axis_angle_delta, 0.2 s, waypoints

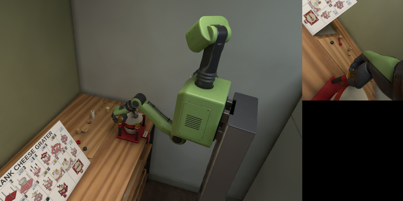R 500 -163 998, 12 -23 -97, 94 33 3, 21, tips 16 28 124, 24 62 125, 6 64 125, -10 40 60. Base. Camera -26 720 1849, 30 -78 -56, -91 -41 9

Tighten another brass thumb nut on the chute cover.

position: 0.0 0.0 0.0; rotation: 0.62 0.24 -0.74 3.4; gripper: 0.5; thumb: 0.1 2.2 -0.8; index: -0.2 -1.1 -0.4; middle: 0.0 -1.2 -0.5; ring: 0.0 0.0 -0.2
